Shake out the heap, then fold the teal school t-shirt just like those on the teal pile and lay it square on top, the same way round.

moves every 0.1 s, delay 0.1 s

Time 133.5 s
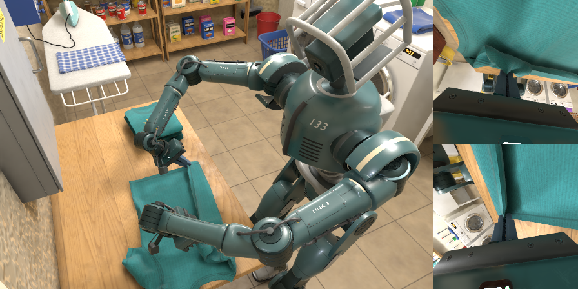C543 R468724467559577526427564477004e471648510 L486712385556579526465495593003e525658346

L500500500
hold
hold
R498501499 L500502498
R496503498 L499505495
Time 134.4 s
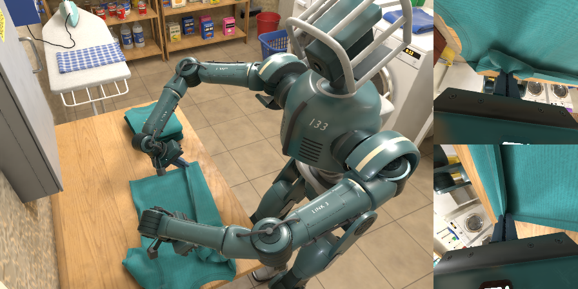C543 R466725466559577526427564477004e470649508 L485715383556579526465495593003e526659347

hold
hold
hold
hold
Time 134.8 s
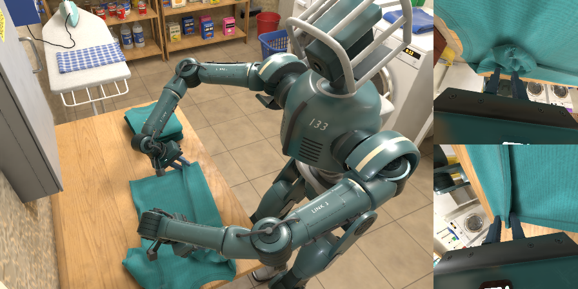C543 R466725466559577526427564477021e470649508 L485715382556579526465495593026e525659347

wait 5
R496496499500500501500 L495496498500501502500
R492492497499500502503 L491492496499501504500
R490490496499500503500 L488490496499502505500
R490490497499500503500 L488490495499502505503
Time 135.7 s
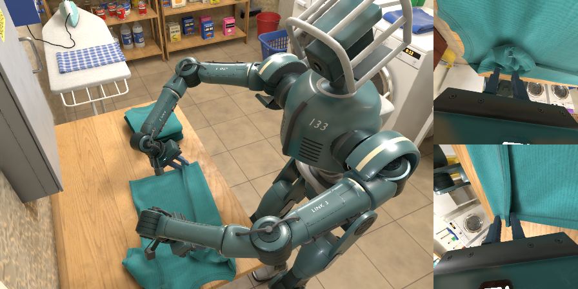C543 R465724465558578526426563477021e470648508 L483714382554580525466494594026e525657347

R490490497499500503500 L489491495499502505500
R489491497498500503505 L490491496499503506500
R488491496497500505500 L491492496500507507500
R487491497497500508500 L491492494500511508500
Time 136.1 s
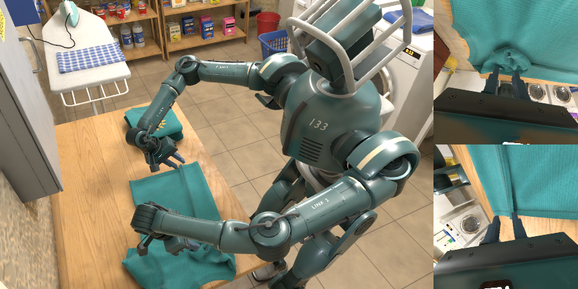C543 R460719464553581524423558475026e470645508 L478709379548585521471492595029e524653347

R487491497497500509500e501489505 L491492493500513508500
R487491498496500509500 L492492493501513508500
R485491498496500509500 L493493492501513509500
R485491498496500508503 L493492490500513509500
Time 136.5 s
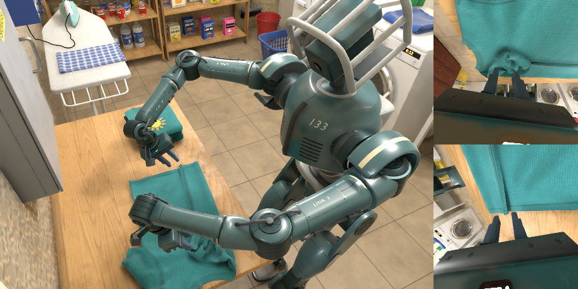C543 R455716463544588520417548473026e471642510 L475707377542590514488490599029e524650346

R485491499496500508500 L494492490500513509500
R484491500496500509500 L494493490500513508500
R483491500496500509500 L494493489500513508500
R483490500497500508500 L495493489500513509500
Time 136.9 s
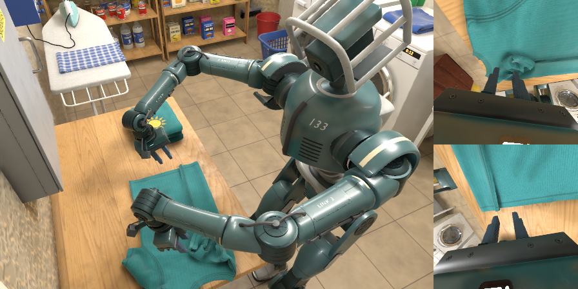C543 R448712462532594515411535470029e472639513 L472703373531595508508489599029e526647342

R482490501496500509500 L496493488501513509500
R482490501496500509503 L496493488501513508500
R482491502496500509500 L496493488500513508500
R481490501496500508500 L497493487500513509500
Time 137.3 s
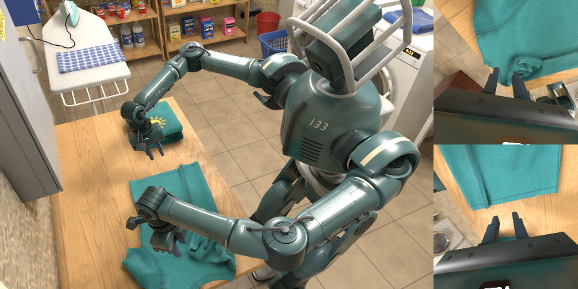C543 R439707462519598508407520468032e473637517 L470700367519598503531492595029e530644335

R481489501496500508500 L498493486501514509500
R480489502497500509500 L498493486501514509500
R480490503497500509500 L499494486500513508500
R481491503496500508503 L500495487500512508500
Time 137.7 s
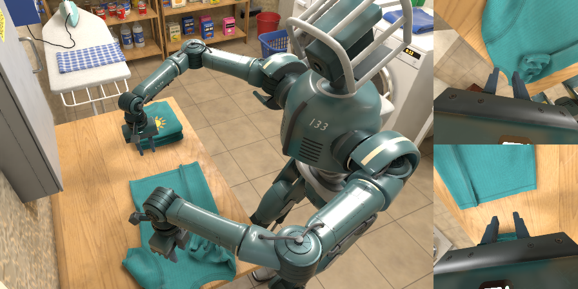C543 R431703463506600503406507467032e475636519 L469697361506600501550497586029e535642328

R488494502497500505500 L500497492500507505500
R495498501
R499500500 L499500500500500500500
hold
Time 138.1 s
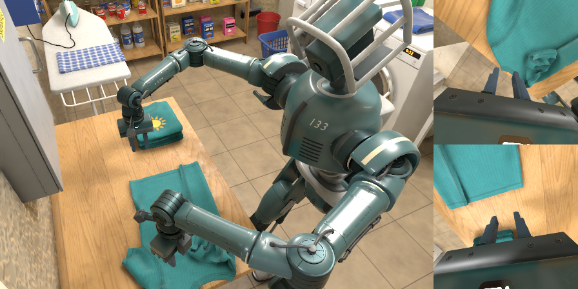C543 R427701464500600500406500467035e475635520 L469696358500600500558500582029e538642326

hold
hold
hold
L507504510500508500500
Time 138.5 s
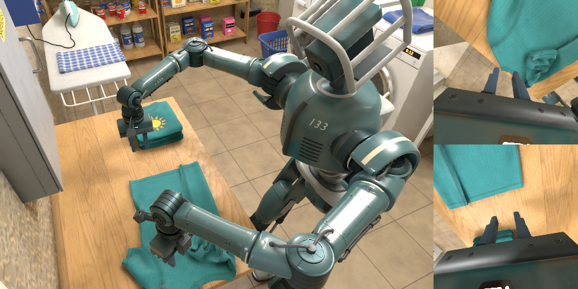C543 R427701464500600500406500467035e475635520 L469696358500600500558500582029e538642326

L514508520500516500500
L517510524500520500500
L515509524500520500500
L514509523501520500500
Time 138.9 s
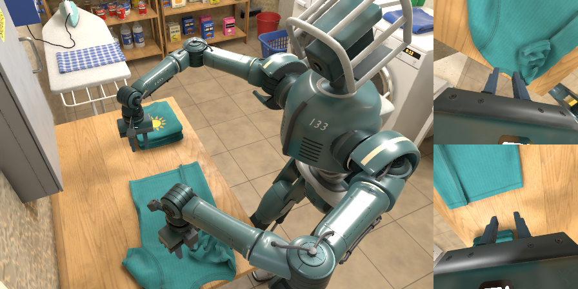C543 R427701464500600500406500467035e475635520 L475699367500600500577500564029e538643326

L514509521501519499500
L513510519500519499500
L511510519500520500500
L510510518500520500500
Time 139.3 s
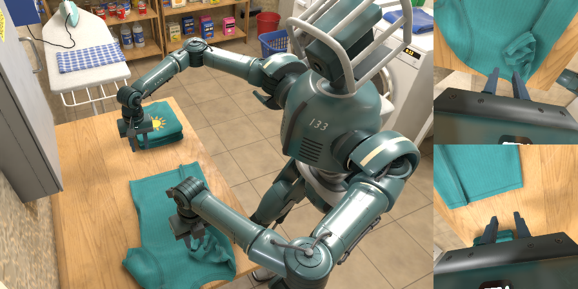C543 R427701464500600500406500467035e475635520 L480704376500600500592500539029e537646326

L510510516500519500500
L509510514501519500500
L507511513501519500500
L506511512500519500500
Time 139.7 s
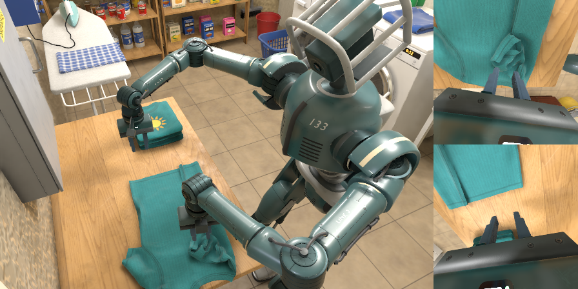C543 R427701464500600500406500467035e475635520 L484708382500600500599500511029e536648328

L505511511500519500500
L504510510500518500500
L503511509500516500500
L503512508500516500500
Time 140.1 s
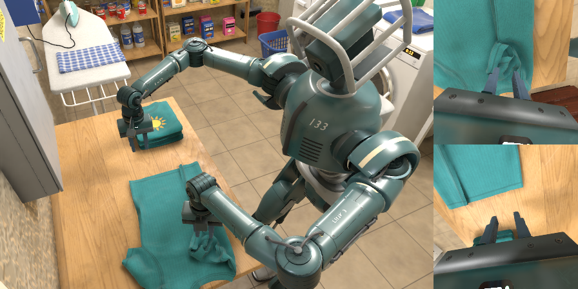C543 R427701464500600500406500467035e475635520 L485713387500600500599500485029e535650330

L502512507501516500500
L502511505501515500500
L501511504500514500500
L500512502500509500500
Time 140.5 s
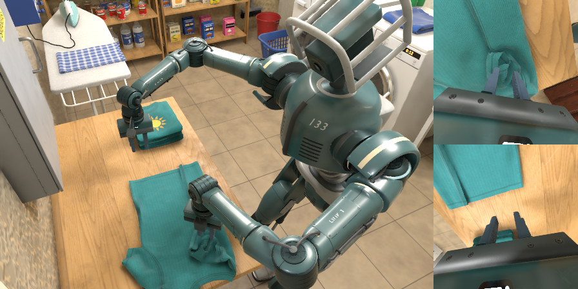C543 R427701464500600500406500467035e475635520 L486717389501600500594500465029e534652331

L500512501
L501512499
L500511500
L500511500
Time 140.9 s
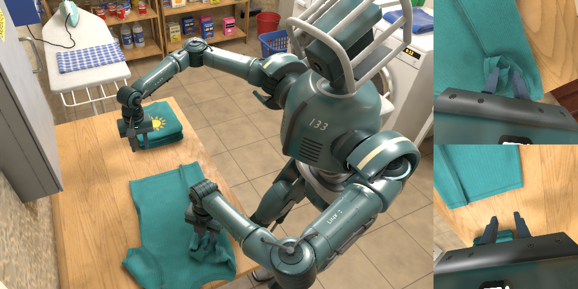C543 R427701464500600500406500467035e475635520 L486722389501600500592499460029e534654332

L500510500
L500506500
L500502500
hold
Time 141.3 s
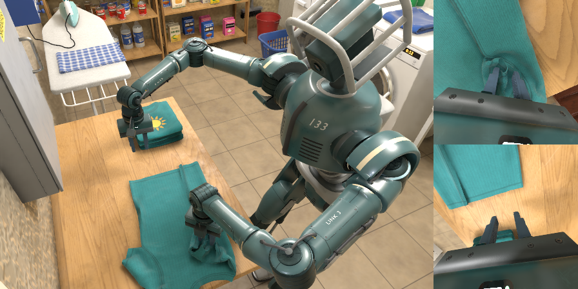C543 R427701464500600500406500467035e475635520 L486725389501600500592500460029e534656332

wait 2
L499500500500500500493
L498500501500500500490
L498500501
L498500500500500500497
L499500500
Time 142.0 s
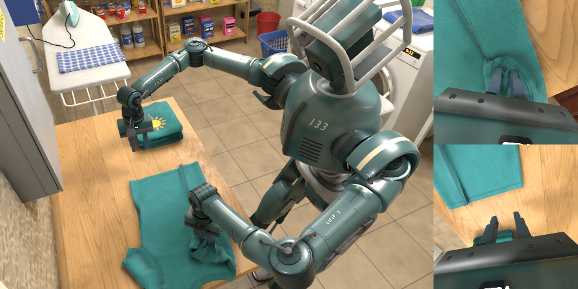C543 R427701464500600500406500467035e475635520 L486725389501600500592500460019e534656333

hold
L500500500500500500494
hold
hold
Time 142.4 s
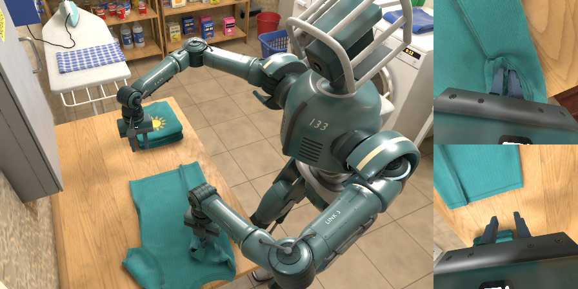C543 R427701464500600500406500467035e475635520 L485725389501600500592500460010e534656333

hold
L500500501500500500495
L500500501500500500495
hold
hold
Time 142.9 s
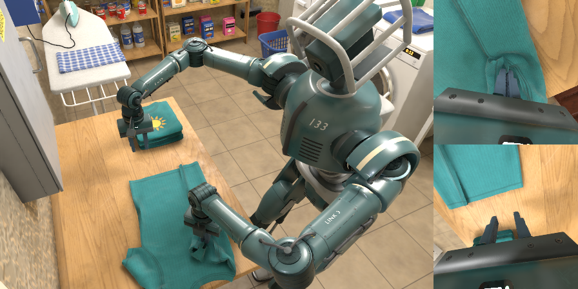C543 R427701464500600500406500467035e475635520 L485725390501600500592500460003e534656333

L500501500
hold
hold
L500500500
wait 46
L499495499500497500500
L498490499500494500500
L498488498500492500500
L498489498500492500500
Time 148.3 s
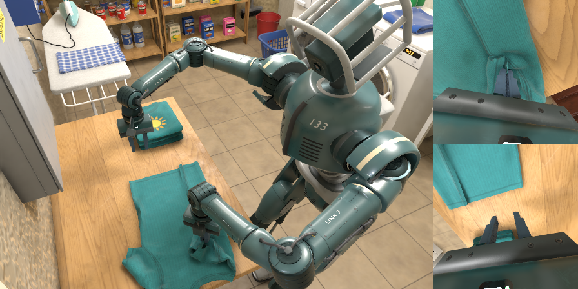C543 R427701464500600500406500467035e475635520 L485723389500600500594500466003e534655333

L497490498500492500500
L497492498499492500500
L496494497499488500500
L496495497500484500500
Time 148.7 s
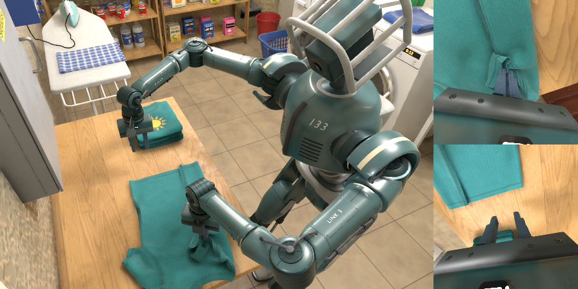C543 R427701464500600500406500467035e475635520 L484719388500600500597500478003e533653332

L496496496500482500500
L495496496500482500500
L494497496500482500500
L494497496500482500500
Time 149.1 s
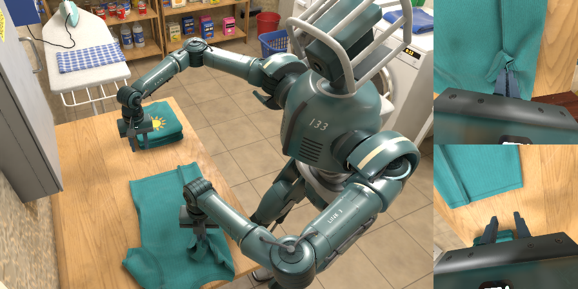C543 R427701464500600500406500467035e475635520 L482717387500600500600500500003e534653332

L494497496500482500500
L494497495500482500500
L494498495499482500500
L494499495499482500500
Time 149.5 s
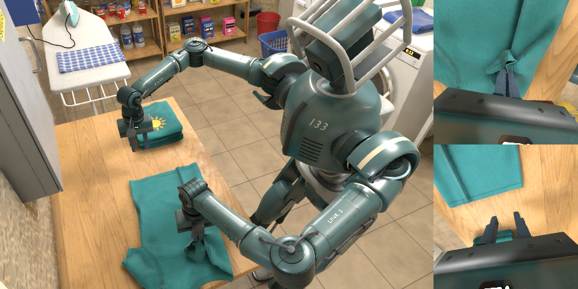C543 R427701464500600500406500467035e475635520 L480716385500600501596500527003e533653332

L494499495500482500500
L495499495500482500500
L495500495500482500500
L495501495500483500500
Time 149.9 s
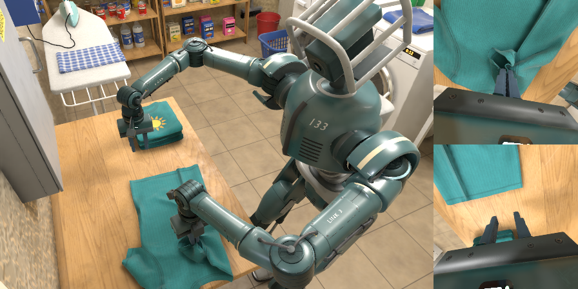C543 R427701464500600500406500467035e475635520 L477715383500600500584500555003e533653333

L495502494500482500500e499497500
L496502494500482500500e500497499
L496502493500482500500e501501499
L496503493499482500500
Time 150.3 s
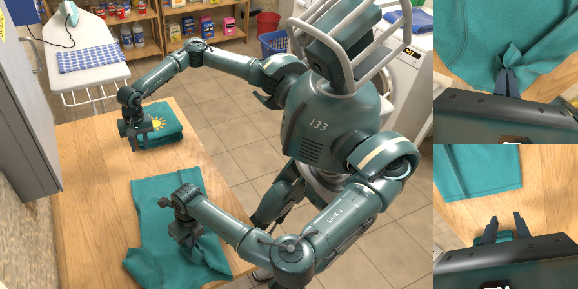C543 R427701464500600500406500467035e475636520 L475716380500600501567499575003e533653332

L496504492499482500500
L497505493500482500500
L497505492500482500500
L497506492500482500500
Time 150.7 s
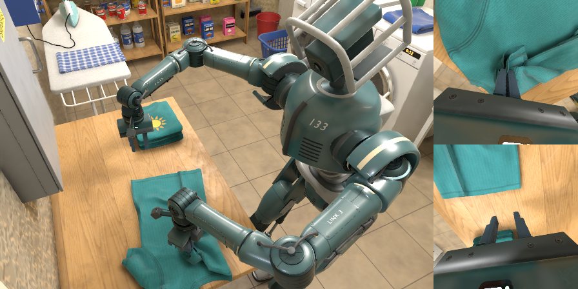C543 R427701464500600500406500467035e475636520 L474718378500600500547500588003e534654332

L496506492500482500500
L497506492500484500500
L498504495500490500500
hold
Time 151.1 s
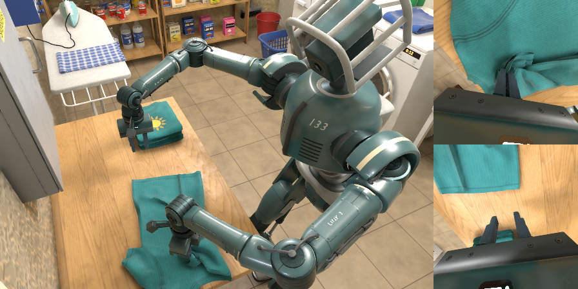C543 R427701464500600500406500467035e475636520 L472720374500600500521500598003e535656332

hold
hold
hold
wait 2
L502495503500506500500
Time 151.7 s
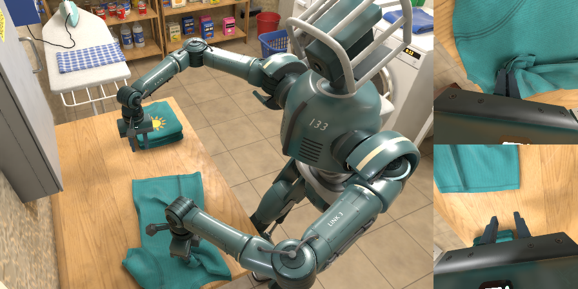C543 R427701464500600500406500467035e475636520 L472721374500600500520499598003e535656332

L504490505500513500500
L505488506500516500500
L506489507500517500500
L507490507500517500500
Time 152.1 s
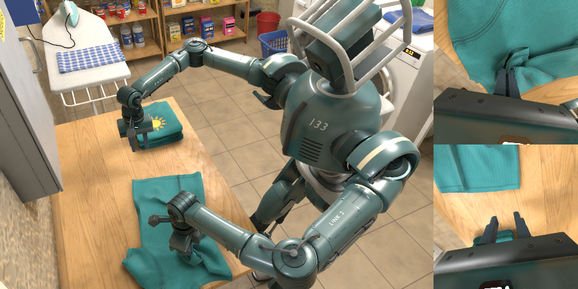C543 R427701464500600500406500467035e475636520 L474717376500600500538500593003e535654331

L507491507500516500500
L507491507500516500500
L508492507500516500500
L509492507500517500500
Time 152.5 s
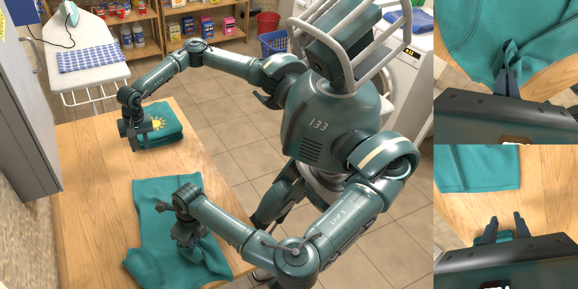C543 R427701464500600500406500467035e475636520 L477712379500600500561500579003e535651330

L509493507501517500500
L509494507501516500500
L510495507500516500500
L511495507500516499500
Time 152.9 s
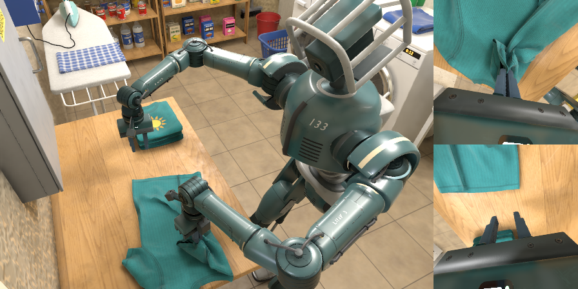C543 R427701464500600500406500467035e475636520 L481710382500600500577500564003e535650329

L512495508501516498500
L512495508502515498500
L513496508502515499500
L515496508502516499500
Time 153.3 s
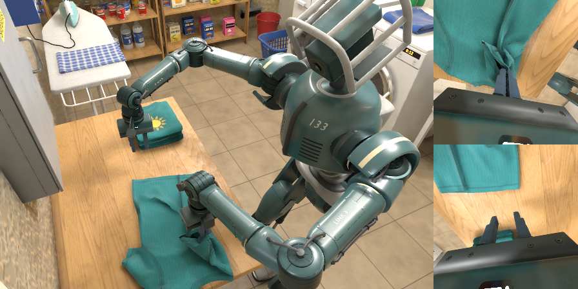C543 R427701464500600500406500467035e475636520 L487708386502600502591497542003e536649328

L515496509502516498500
L515497509501515498500
L516497509501515498500
L516498508502516498500
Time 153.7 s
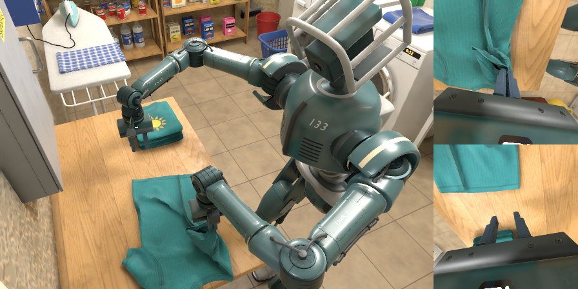C543 R427701464500600500406500467035e475636520 L492707389505600503597495523003e537649328

L516498508502516499500
L516499508502515499500
L516499508502515498500
L516500507502512498500
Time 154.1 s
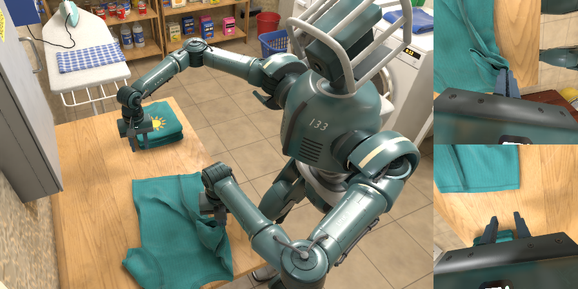C543 R427701464500600500406500467035e475636520 L499706392507600504600493500003e537649327

L516502507502509498500
L516504507502508499500
L516506507502508499500
L516508506502508498500
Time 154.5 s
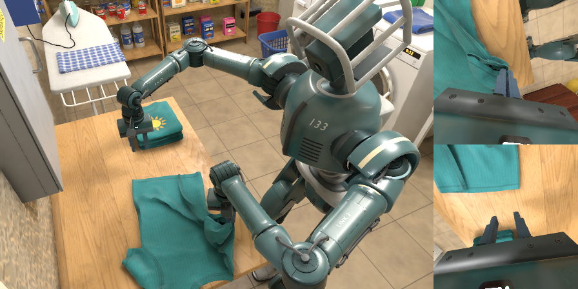C543 R427701464500600500406500467035e475636520 L507707396510599505598491483003e538651327

L516510506502508498500
L516511506502508499500
L516512506501507499500
L516514505501507499500
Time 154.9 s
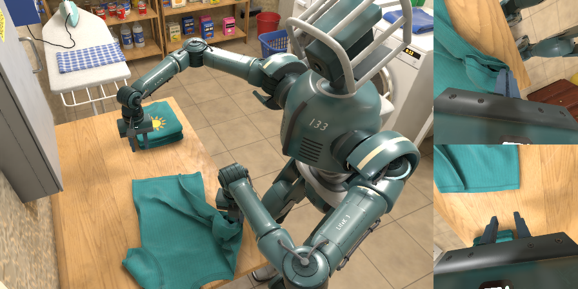C543 R427701464500600500406500467035e475636520 L513712398513599506595489472003e539654326

L517516506502508498500
L517517505502508498500
L516516505502507499500
L510509503501505500500
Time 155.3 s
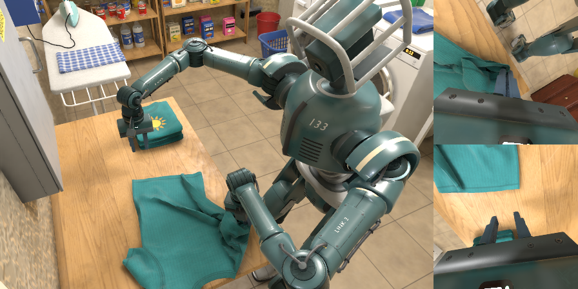C543 R427701464500600500406500467035e475636520 L520719400516599507591488461003e540658327

hold
L500500500
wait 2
L500500500
R509502498
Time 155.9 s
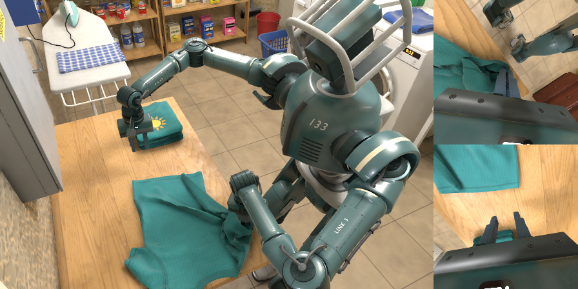C543 R427701464500600500406500467035e475636520 L521720400516599507591488460003e540659327

R525506495500498500500e505499509
R537510493500497500497e507499512
R539511492500497500500
R536511492500497500500
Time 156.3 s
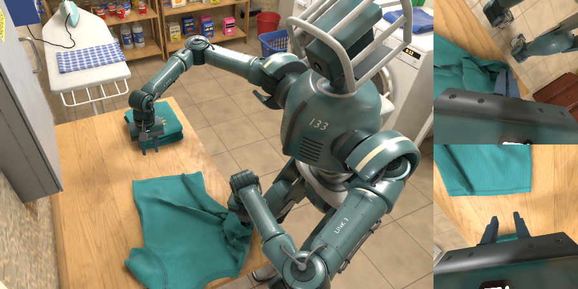C543 R440704461500600500407500464032e478636525 L521720400516598507591488460003e540659327

R533511493500497500500
R531512493500497500500
R528513494500497499500
R524513494500497500500
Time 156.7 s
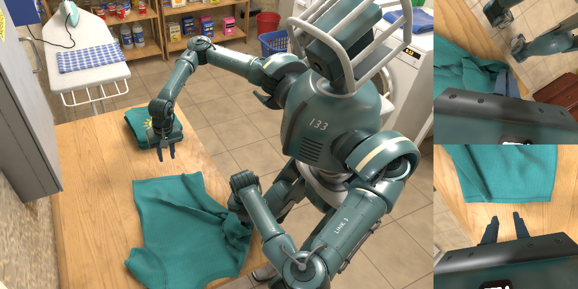C543 R452709458500600500408500460032e479637527 L521720400516598507591488460003e540659327

R521513494500497500500
R518512494500497500500
R515512494500497500500
R513514494500497499500
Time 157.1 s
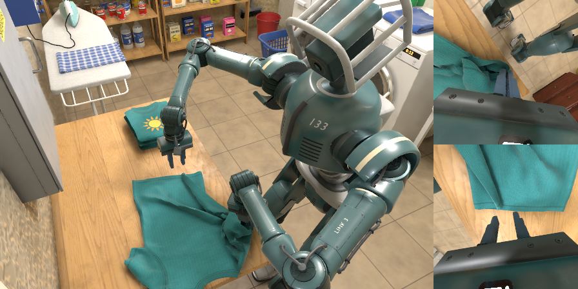C543 R461714456500600500410500456032e479639526 L521720400516599507591488460003e540659327

R511515495
R508515495500500500500
R506514496
R504514498
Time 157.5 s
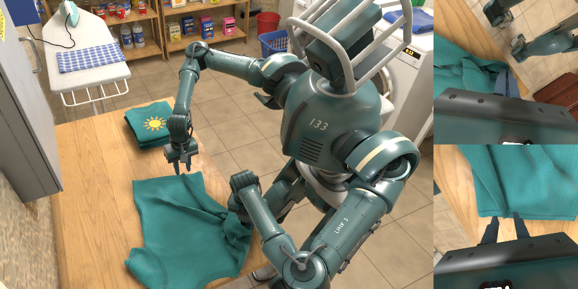C543 R465720454500600500411500455032e477641525 L521720400516599507591488460003e540659327

R502514499e498503497
R500513500e498501497
R499510500
R500507500
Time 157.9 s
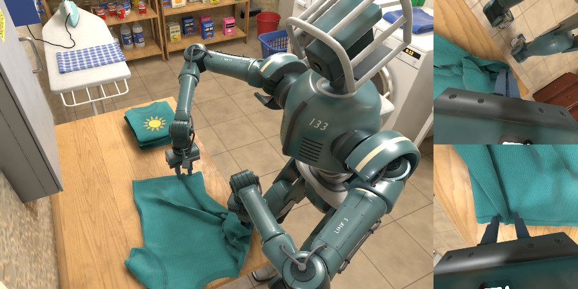C543 R466726454500600500411500455032e476643523 L521720400516599507591488460003e540659327

hold
R500501500
R500500500500500500492
hold
